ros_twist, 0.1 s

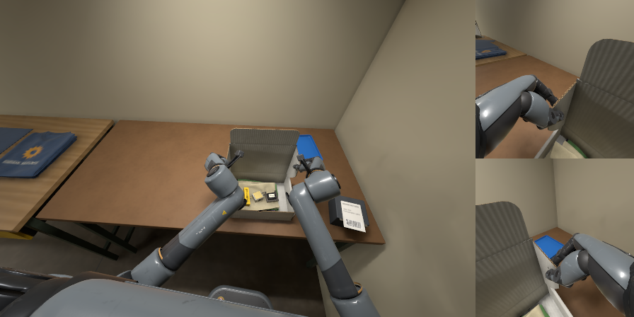R 583 -163 217, 50 43 -75, 67 -74 2, 0, tips 19 35 124, 24 53 126, 6 45 63, -14 43 56. L 560 125 212, 58 -31 -75, -48 -88 -1, 0, tips 20 -35 124, 24 -53 125, 6 -45 63, -14 -43 56. Base. Head 9 49. Camera 128 11 745, 65 10 -75, 15 -99 0

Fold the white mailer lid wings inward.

right_twist: {linear: {x: -0.009, y: 0.020, z: -0.003}, angular: {x: -0.01, y: 0.02, z: 0.02}}
right_gripper: {position: 0.000}
right_thumb: {thumb_x: 0.000, thumb_y: 0.000, thumb_z: 0.000}
right_index: {index_x: 0.000, index_y: 0.000, index_z: 0.000}
right_middle: {middle_x: 0.000, middle_y: 0.000, middle_z: 0.000}
right_ring: {ring_x: 0.000, ring_y: 0.000, ring_z: 0.000}
left_twist: {linear: {x: -0.004, y: -0.020, z: -0.002}, angular: {x: 0.03, y: 0.04, z: 0.01}}
left_gripper: {position: 0.000}
left_thumb: {thumb_x: 0.000, thumb_y: 0.000, thumb_z: 0.000}
left_index: {index_x: 0.000, index_y: 0.000, index_z: 0.000}
left_middle: {middle_x: 0.000, middle_y: 0.000, middle_z: 0.000}
left_ring: {ring_x: 0.000, ring_y: 0.000, ring_z: 0.000}
cmd_vel: {linear: {x: 0.000, y: 0.000}, angular: {z: 0.00}}
head: {pan: 0.00, tilt: 0.00}
